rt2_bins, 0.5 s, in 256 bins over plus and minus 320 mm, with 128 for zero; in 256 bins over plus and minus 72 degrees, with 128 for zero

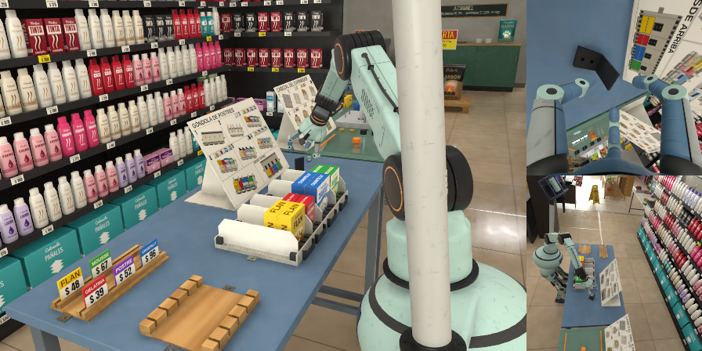R 500 -560 106, 50 -25 -83, 74 -37 56, 61, tips 0 -38 146, 33 19 147, -33 19 146. Base. Camera -170 755 565, 50 -79 -35, -85 -53 -3

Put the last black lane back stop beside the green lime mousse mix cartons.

0 128 128 122 128 127 129 146 128 128 128 128 128 128 128 128 128 128 128 128
